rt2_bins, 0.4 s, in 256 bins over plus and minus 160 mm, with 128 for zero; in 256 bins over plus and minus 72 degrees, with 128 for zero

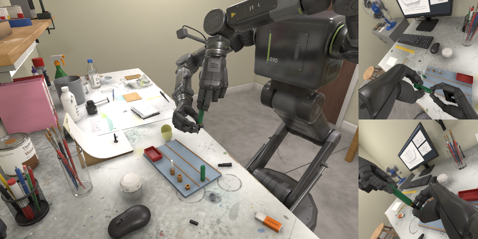R 507 -8 141, -8 97 -22, 100 9 3, 6, tips 15 36 124, 23 58 125, 5 56 126, -10 43 56, -22 42 51. L 507 19 232, -3 -23 -97, -66 -73 20, 9, tips 15 -35 124, 24 -59 126, 7 -60 125, -10 -41 58, -22 -41 53. Base. Camera 898 478 511, -48 -73 -48, -82 57 -4

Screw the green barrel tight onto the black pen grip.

0 128 128 128 128 128 128 255 127 127 129 128 128 128 128 128 128 128 128 128 128 128 128 128 128 127 133 110 47 255 128 128 128 128 128 128 128 128 128 128 128 128 128 128 128 128 128 128
